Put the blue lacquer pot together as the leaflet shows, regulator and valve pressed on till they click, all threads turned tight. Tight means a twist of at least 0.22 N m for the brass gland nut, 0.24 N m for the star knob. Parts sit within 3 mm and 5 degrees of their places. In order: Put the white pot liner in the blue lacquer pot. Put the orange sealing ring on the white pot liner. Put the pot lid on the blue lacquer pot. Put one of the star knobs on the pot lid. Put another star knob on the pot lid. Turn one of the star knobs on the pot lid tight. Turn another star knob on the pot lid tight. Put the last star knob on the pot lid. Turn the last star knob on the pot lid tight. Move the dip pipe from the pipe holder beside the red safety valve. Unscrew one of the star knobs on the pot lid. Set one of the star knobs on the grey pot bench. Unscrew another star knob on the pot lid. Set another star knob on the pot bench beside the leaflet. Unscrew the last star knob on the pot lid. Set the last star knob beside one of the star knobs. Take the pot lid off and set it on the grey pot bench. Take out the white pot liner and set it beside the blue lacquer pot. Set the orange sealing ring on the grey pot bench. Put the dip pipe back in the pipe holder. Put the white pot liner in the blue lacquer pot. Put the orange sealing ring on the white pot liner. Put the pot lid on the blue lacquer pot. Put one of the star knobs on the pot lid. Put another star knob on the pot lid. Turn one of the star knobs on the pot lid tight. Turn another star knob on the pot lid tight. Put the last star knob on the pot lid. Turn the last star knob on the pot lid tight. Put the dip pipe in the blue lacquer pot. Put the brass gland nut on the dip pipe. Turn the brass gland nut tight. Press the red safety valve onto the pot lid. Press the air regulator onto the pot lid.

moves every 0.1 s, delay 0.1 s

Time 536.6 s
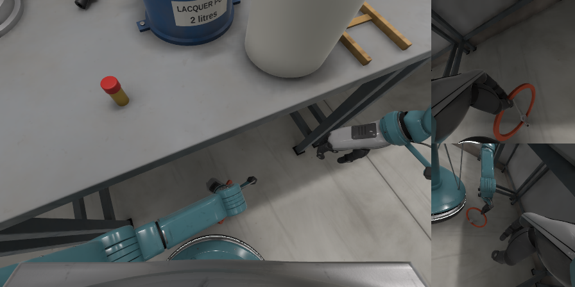C568 R572620289512599488408515536017t515524624i516569625m506544574e632544237 L505684276528595485574469441000t521460624i519444625m504449623e450604235 E500568

R504521504499516497500 Lt500471486i501519491m501504498
R504521504499516497500 Li496521490m501506497
R504521504499516497500
R503521504499516497500e497509503
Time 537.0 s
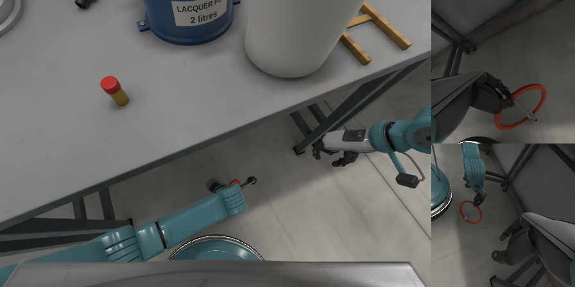C568 R573629291513598484420520556017t515524624i516569625m506544574e631548237 L505684276528595485574469441000t520460624i522444625m504446625e450604235 E500568

R504521505499516497500
R504520505499516497500 Lt499472486i499520491
R504521504499516497500
R503521503499516497500
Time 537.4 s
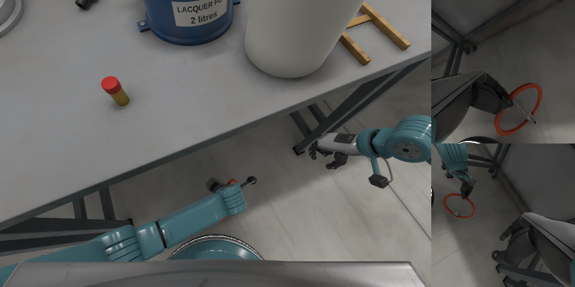C568 R575638293512597479436524573017t515524624i516569625m506544574e629554238 L505685276528595485574469441000t519460624i516444625m504449624e450604235 E500568

R502521502500516497500 Lt499472486i504518492m500504498
R500521500500516498500
R498522499500516499500 Lt498472486i503519491
R496522497500516500500 Li498521490m501508496
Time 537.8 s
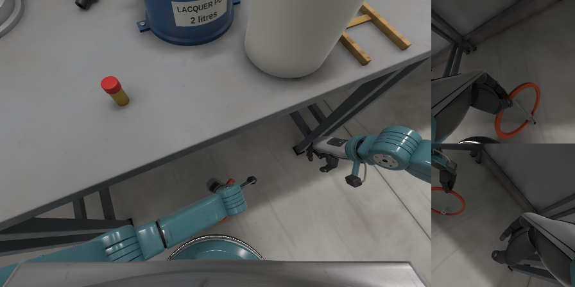C568 R575646293510596476453526584017t515524624i516569625m506544574e626561238 L505685276528595485574469441000t519460624i523444625m504446625e450604235 E500568

R494523494500517501500
R491523493500517502500
R489523491501516502500
R487523489501515503500
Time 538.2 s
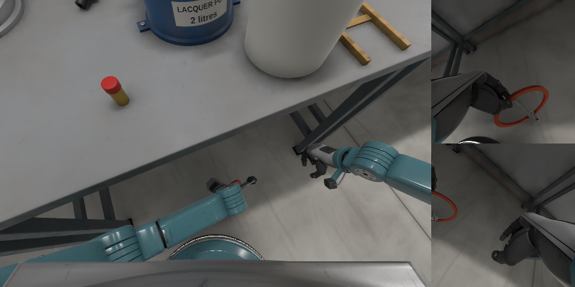C568 R571657290501597474477526594017t515524624i516569625m506544574e622569234 L505685276528595485574469441001t518461624i523445625m505444625e450604235 E500568

R485523487501516504500 Lt498472486i496519491
R483523486502516504500
R482523485502515505500 L500500500
R482524484502515505500
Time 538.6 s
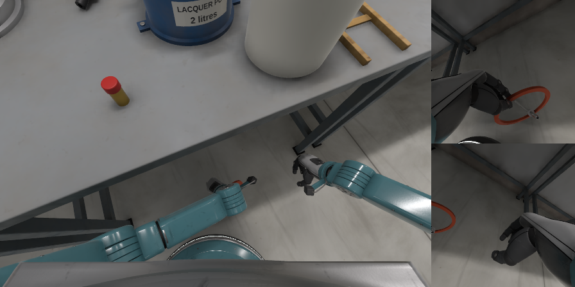C568 R564667284489597477498523597017t515524624i516569625m506544574e615579227 L505685276528595485574469441001t516462624i526448624m505444626e451604235 E500568

R481524484502515505500
R481523484502516505500
R482523484502516505500e475520476 Lt502470486
R482523484503515505500e473518476
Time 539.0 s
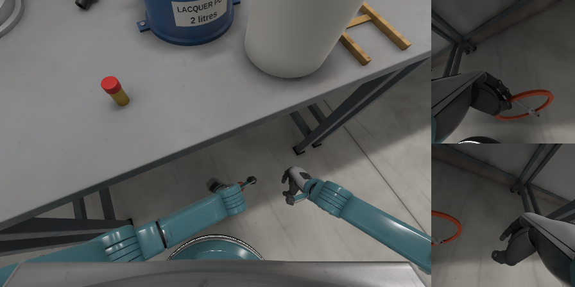C568 R556677278477596483518521596017t515524624i516569625m506544574e605588217 L505684276528595485574469441001t515462624i526448624m505444626e450604235 E500568

R481523484503515504500
R481523484502515504500
R481524483502516505500
R481524483502516505500
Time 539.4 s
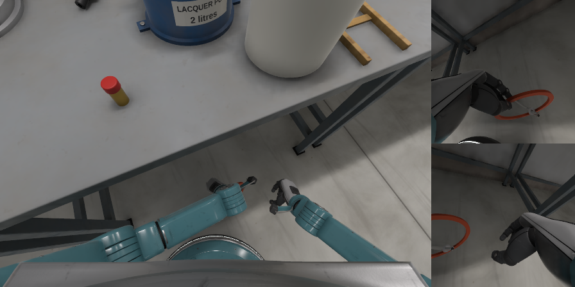C568 R548685272469595491535520591017t515524624i516569625m506544574e591594206 L505684276528595485574469441001t515462624i526449624m505444626e450604235 E500568

R481523483502515505500 Lt503469485i494516491m500512494
R481523484502515505500
R483521485502514504500
R485518487502512503500e466504492 Lt505470486i500514494m500510495
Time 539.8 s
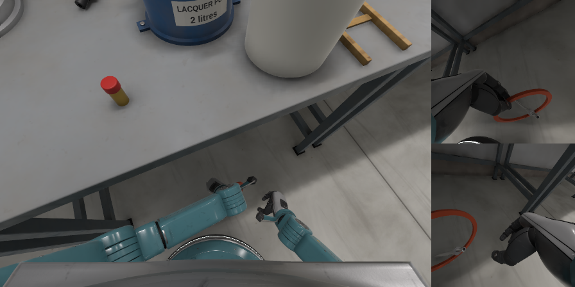C568 R540695266461592501554522582017t515524624i516569625m506544574e573598198 L505684276528595485574469441001t514462624i518446624m505445625e450604235 E500568

R489514490501509503500e477503497
R492510493501507502500e485502500
R495506496501504501500
R497502499
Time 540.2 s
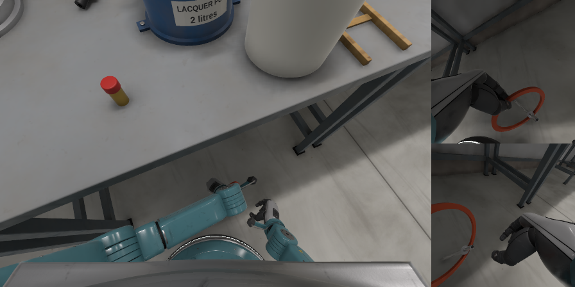C568 R536701262458590508563522575017t515524624i516569625m506544574e565599197 L505684276528595485574469441001t515461624i519445625m504445625e450603235 E500568

hold
Lt503471486i501517492m501510495
hold
hold
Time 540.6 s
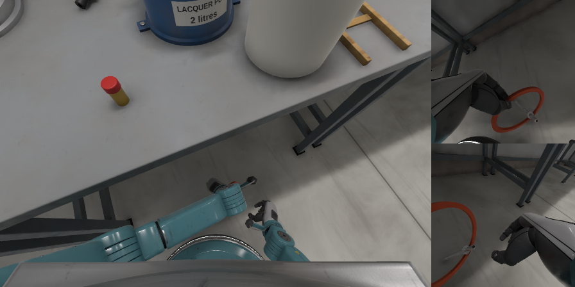C568 R535701262458590509563522575017t515524624i516569625m506544574e565599197 L505685276528595485574469441001t515461624i520445625m504445625e450604235 E500568

hold
hold
R497502502500499501500t500503500i499498500 Li499518492m500509496
R494505505500497502500i500498500m500500499
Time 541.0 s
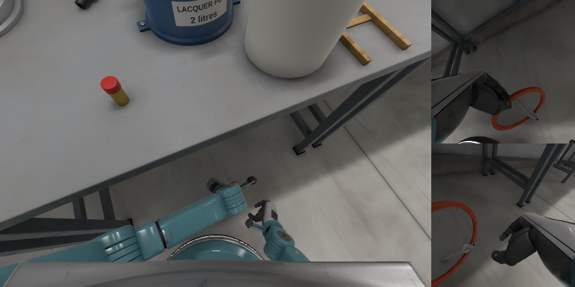C568 R535701262457590509562522575016t515525624i515568625m506544574e565599198 L505684276528595485574469441001t515461624i521445625m505445625e450604235 E500568

R491506506500496503500t501512497i501489497m500500497
R491506506500495503500t500501500i500499500m499500500
R490506506500495503500t501509498i501491498m500500499
R491506506500495503500t499495502i499504502m500500502
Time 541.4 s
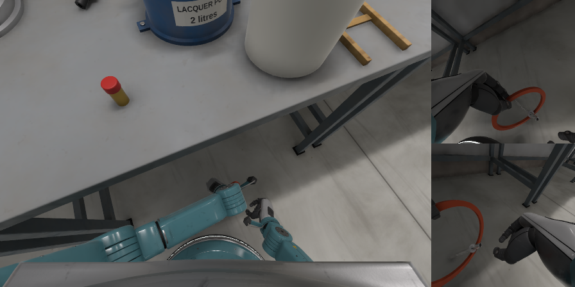C568 R531704265453588506556525579007t516531623i516563624m506543573e565601202 L505684276528595485574469441001t515461624i521445625m504445625e450604235 E500568

R491506506500495503500t500503500i500497500m501500500
R491506506501495502500t499494501i499506501m500500501
R490507505501496502500
R491508505500498502500
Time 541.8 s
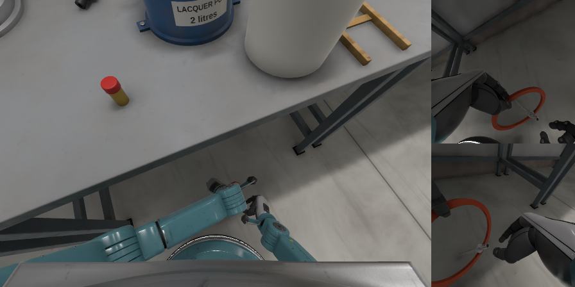C568 R526706267450586503550526583010t515529624i515565625m506544574e563603207 L505684276528595485574469441001t515461624i521445625m504445625e451604235 E500568

R493508503500499501500
R494507502500499500500
R495507501
R495507502
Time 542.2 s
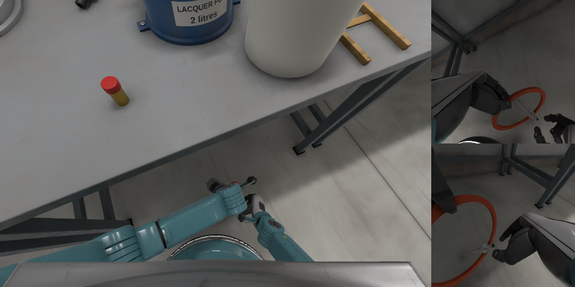C568 R524710268449586502548526583013t515527624i515566625m506544574e557603210 L505684276528595485574469441001t515461624i521445625m504445625e450604235 E500568

R494507502e486501507
R494507500e487501508
R495508499e489501509
R494507500e493501512
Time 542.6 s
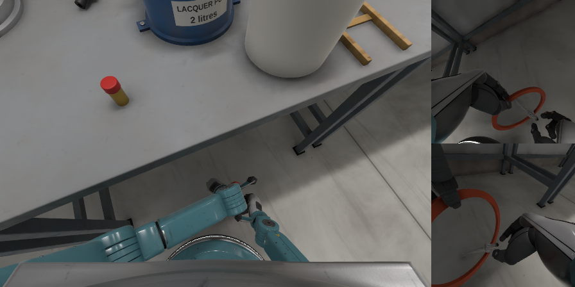C568 R521712268449586502548526583013t515527624i515566625m506544574e552604214 L505684276528595485574469441001t515461624i521445625m504445625e450604235 E500568

R493507501e499502515
R494506501
R498505501
hold
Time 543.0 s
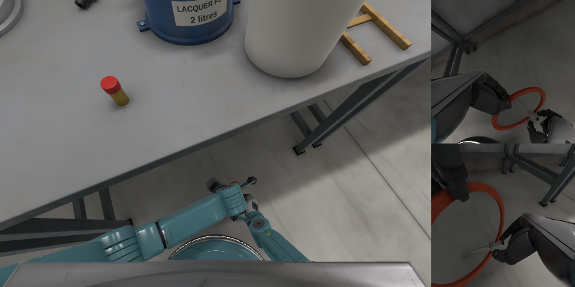C568 R519715269449586503548526583013t515527624i515566625m506544574e552605219 L505684276528595485574469441001t515461624i521445625m504445625e450604235 E500568

hold
hold
Lt502471486m501510495
hold
hold
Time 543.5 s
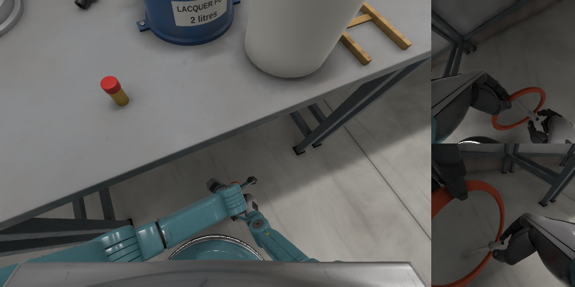C568 R519715269449586502548526583013t515527624i515566625m506544574e552605220 L505684276528595485574469441001t515461624i521445625m505445625e450604235 E500568

R500499501
Lm500509495
R500500501
hold
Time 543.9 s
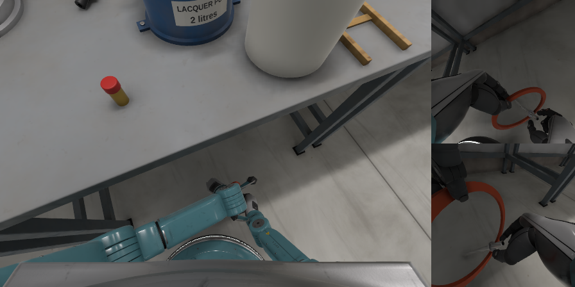C568 R519715269449586502548526583013t515527624i515566625m506544574e552605220 L505684276528595485574469441001t515461624i521445625m505445625e450604235 E500568

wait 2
Rt500502500i500499500
Rt500505500i500496500
hold
Rt500504500i500496500
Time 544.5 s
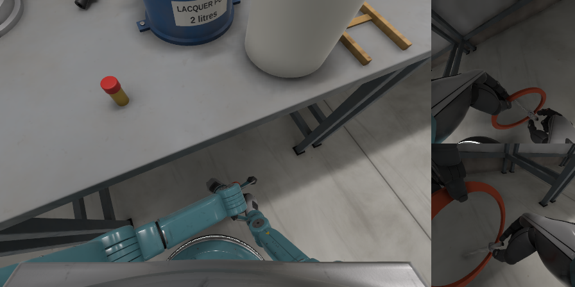C568 R519715269449586502548526583009t515530624i515565625m506544574e552605220 L505684276528595485574469441001t515461624i521445625m505445625e450604235 E500568

Rt500503500i500496500
Rt500503500i500496500
Rt500503500i500496500
Rt500503500i500496500
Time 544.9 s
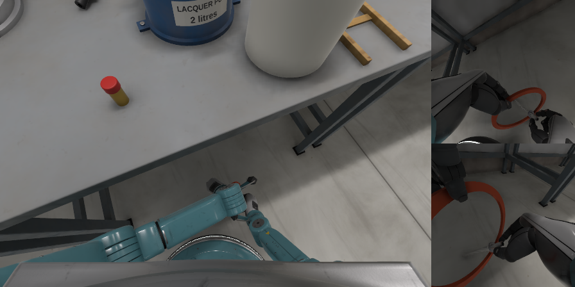C568 R519715269449586502548526583003t515534624i516560625m506544574e552605220 L505684276528595485574469441001t515461624i521445625m505445625e450604235 E500568

Rt500502500i500495500
Rt501504499i501496499
Rt501509497i502491497m500500497
Rt501514495i502488495
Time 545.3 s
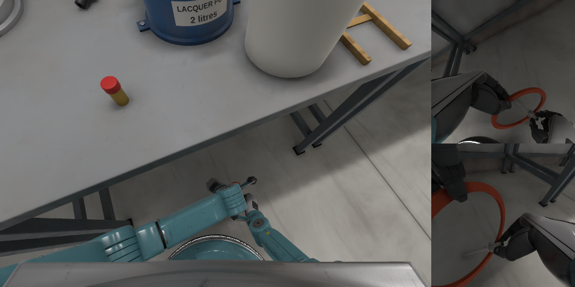C568 R519715269449586502548526583001t515535624i516558626m506544573e552605220 L505684276528595485574469441001t515461624i521445625m505445625e450604235 E500568

Ri502488495m500500497
Rt501514495i502487495m500500497
Rm500500497
Rm500500497
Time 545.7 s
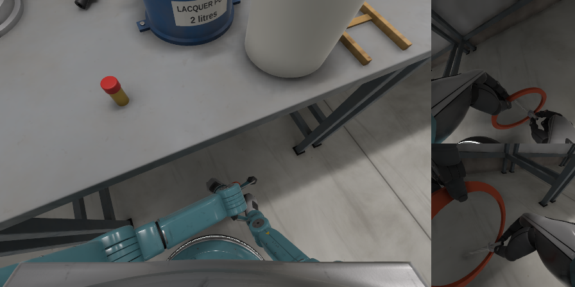C568 R519715269449586502548526583000t515536624i516557625m506544570e552605220 L505684276528595485574469441001t515461624i521445625m505445625e450604235 E500568

Ri502486495m500500497
hold
Rm500500497
hold
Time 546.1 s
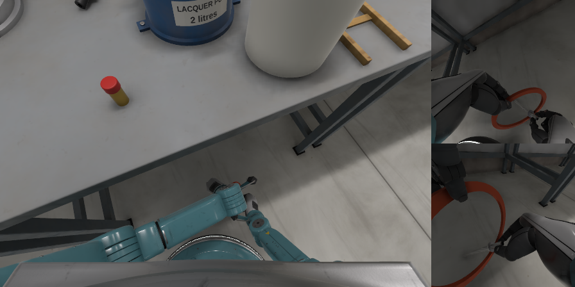C568 R519715269449586502548526583000t515536624i516557625m506544567e552605220 L505684276528595485574469441001t515461624i521445625m505445625e450604235 E500568

Rm500500497
hold
hold
R501499500m500501499 L500501500
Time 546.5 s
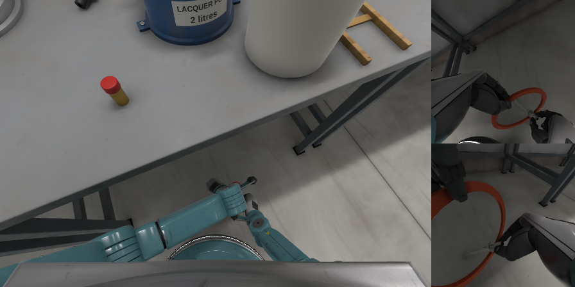C568 R519715269449586502548526583000t515536624i516557625m507544564e552605220 L505684276528595485574469441001t515461624i521445625m505445625e450604235 E500568

R502498500501499500500e506500497
R503497500e508500495 L499501500
R503496500501499500500e507500493 L499502501
R503495499501498500500e507499491 L499503500
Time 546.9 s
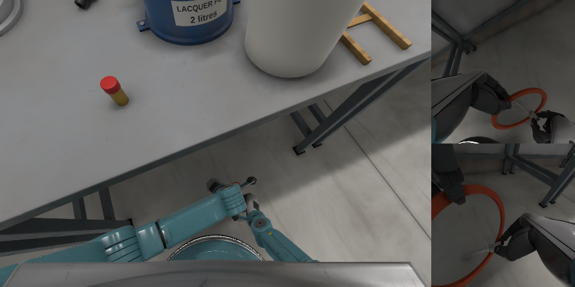C568 R521713269449586503547525584000t515536624i516557625m507545563e554605218 L504685276528595485574469441001t515461624i521445625m505445625e450604235 E500568

R505493499501498500500e508498490 L499503500
R506492499502498500500e509498489 L498503500
R507490499503497499500e512498488 L498504501
R508489499503496499500e518498488 L498505501
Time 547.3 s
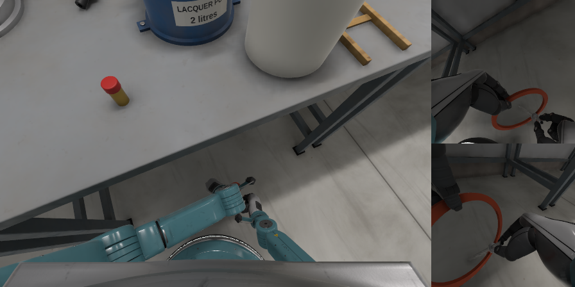C568 R523711269450586503545523587000t515536624i516557625m507545563e558604213 L504687276528595485574469441001t515461624i521445625m505444625e451603235 E500568

R509487499503496499500e523497489 L498506500
R510485499503495499500 L497507500
R512483499504495498500 L497508500
R513481500504494497500 L496508500
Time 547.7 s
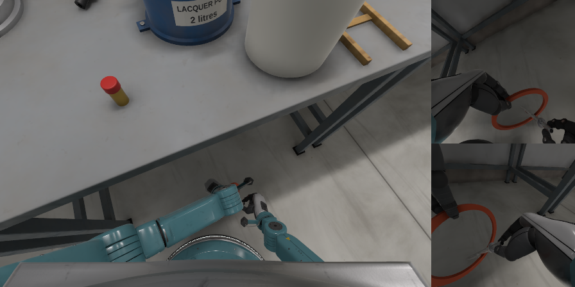C568 R527705268452587504539517590000t515536624i516557625m507545563e568602208 L503690276528595485574469441001t515461624i521445625m505444625e451603236 E500568

R514480500504494496500 L497509501
R515479501504493496500 L496510501
R516478500504493495500 L496510501
R516477501505493495500 L495511500
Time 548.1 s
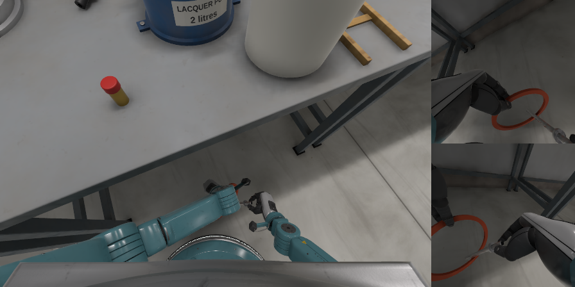C568 R534696268457590505531510595000t515536624i516557625m507545563e580599205 L501694277528595485574468441001t515461624i521445625m505444625e452603237 E500568

R516476501504492494500 L495511501
R517476502504492493500 L495509501
R517476503504492492500 L495507501
R516477503503492491500 L496504501
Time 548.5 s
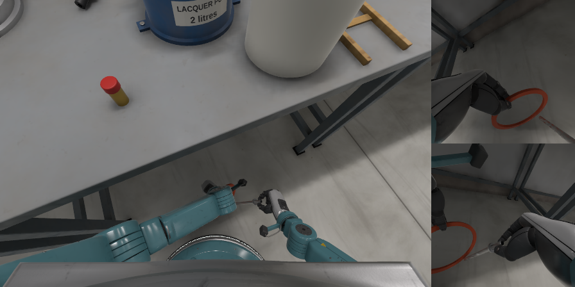C568 R542684269468594506519500598000t515536624i516557625m507545563e592593204 L499698277528595485574469441001t515461624i521445625m505444625e453603238 E500568

R516478503503492491500 L496501501
R515479504502492491500 L496499501
R514479503502492491500 L496500500t503472487i499518491m500509496
R513481504501493492500 L496500500
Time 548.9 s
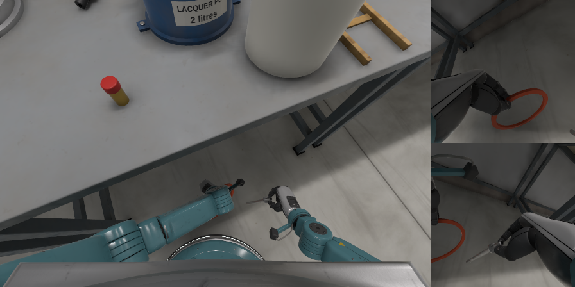C568 R549676270480598506507496600000t515536624i516557625m507545563e602588206 L497698277528595485574469441001t515461624i521445625m505444625e452603237 E500568

R512483503501494492500e518488511 L496500500
R511484504501494492500e516490511 L497500501
R510486504500495493500 L497500501
R508488503500496494500
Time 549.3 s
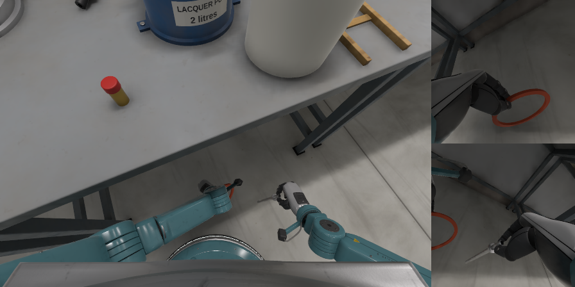C568 R553670272489599505499495600000t515536624i516557625m507545563e609583210 L496698277528595485574469441001t515461624i522446625m505444625e450603237 E500568

R507490502500496494500 L498499500
R505492502500496495500 L498500500
R504493503500497496500t502513496
R504494502500498497500 L499500500t504471487
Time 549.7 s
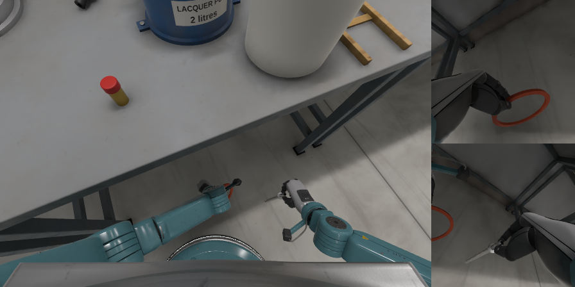C568 R556666273496600505494495600000t515536624i516557625m507545563e612581212 L495698277528595485574469441001t515461624i522446625m505444625e449603237 E500568

R503495501500499498500
R502496501500499498500 L499500500
R502497501500499498500
hold
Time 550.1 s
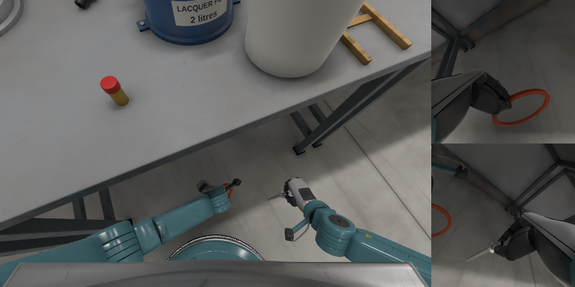C568 R557665273500600505492495600000t515536624i516557625m507545563e613580213 L495698277528595485574469441001t515461624i522446625m505444626e449603237 E500568

hold
R500500500
hold
Lt505471486m499510495
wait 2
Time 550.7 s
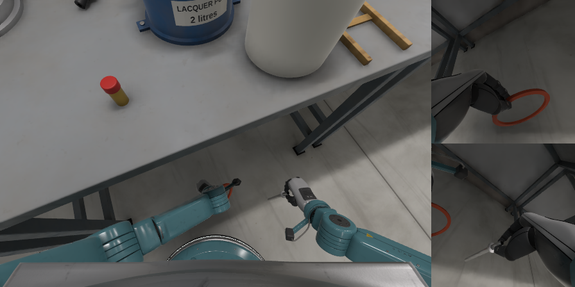C568 R557664273500600505492495600000t515536624i516557625m507545563e613580213 L495698277528595485574469441001t515461624i522446625m505444625e449603237 E500568

hold
B500499501
B499498502
B499497503
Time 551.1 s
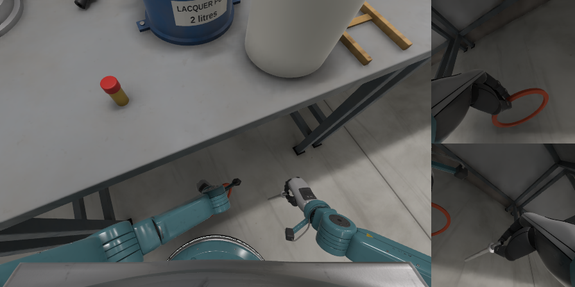C568 R557664273500600505492495600000t515536624i516557625m507545563e613580213 L495698277528595485574469441001t515461624i522446625m504444625e449603237 E500568

B498496503
B498495504
B498494505
B498494506
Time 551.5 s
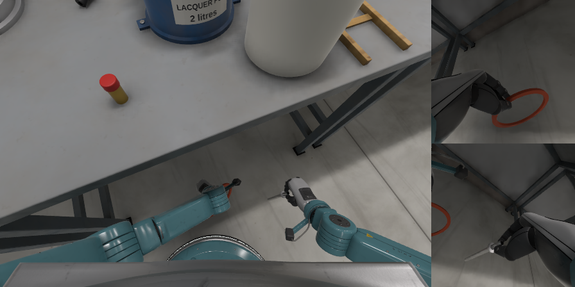C568 R557664273500600505492495600000t515536624i516557625m507545563e613580213 L495698277528595485574469441001t515461624i522446625m504444625e449604237 E500568

B498493506
B497492507
B497491508
B496491509
